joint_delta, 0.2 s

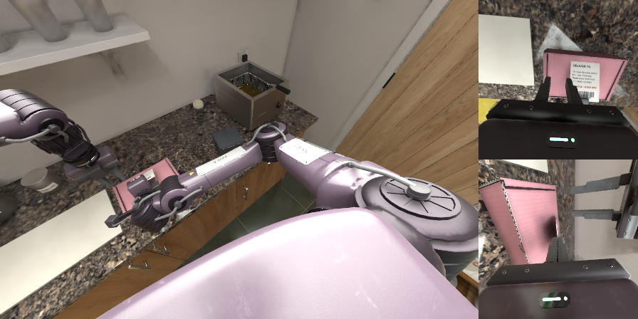R joints 65 9 -97 101 -15 -81 16, 498 144 136, 85 19 -49, 48 11 87, 0. L joints 115 35 -127 90 -68 21 -24, 538 223 154, 0 0 -100, 22 -97 0, 30. Torso joints 839. Base. Camera 121 -31 630, 52 -27 -81, -45 -89 0

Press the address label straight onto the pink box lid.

R508497466498517502517501 L463451512459514497518500 B500500500
